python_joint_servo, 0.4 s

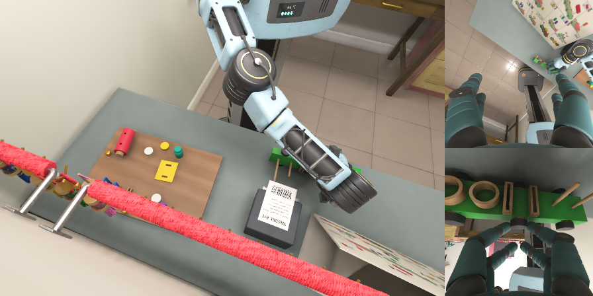R joints 77 2 -100 37 131 -103 143, 433 -16 874, -72 25 -65, -32 -95 -1, 22, tips 18 -19 131, 19 19 131, -19 10 128, -19 -10 128. L joints 140 12 -139 42 -35 107 -73, 539 207 1261, 0 0 -100, 0 -100 0, 112, tips 19 66 131, 19 -66 131, -19 -66 131, -19 66 131. Torso joints 687. Base. Camera 694 -369 1463, -49 14 -86, 23 97 3
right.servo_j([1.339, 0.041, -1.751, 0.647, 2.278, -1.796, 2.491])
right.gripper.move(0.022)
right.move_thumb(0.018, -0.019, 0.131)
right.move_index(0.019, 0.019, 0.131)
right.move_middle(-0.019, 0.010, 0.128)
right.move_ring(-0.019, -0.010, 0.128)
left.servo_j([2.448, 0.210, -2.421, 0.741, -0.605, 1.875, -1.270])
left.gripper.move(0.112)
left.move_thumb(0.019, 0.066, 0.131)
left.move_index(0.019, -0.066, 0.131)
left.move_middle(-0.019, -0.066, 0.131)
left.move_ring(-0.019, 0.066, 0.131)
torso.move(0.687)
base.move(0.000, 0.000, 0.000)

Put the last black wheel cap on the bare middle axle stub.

right.servo_j([1.332, 0.038, -1.752, 0.642, 2.273, -1.790, 2.487])
right.gripper.move(0.007)
right.move_thumb(0.019, -0.010, 0.128)
right.move_index(0.017, 0.003, 0.125)
right.move_middle(-0.019, 0.003, 0.125)
right.move_ring(-0.019, -0.003, 0.125)
left.servo_j([2.445, 0.208, -2.421, 0.736, -0.605, 1.877, -1.272])
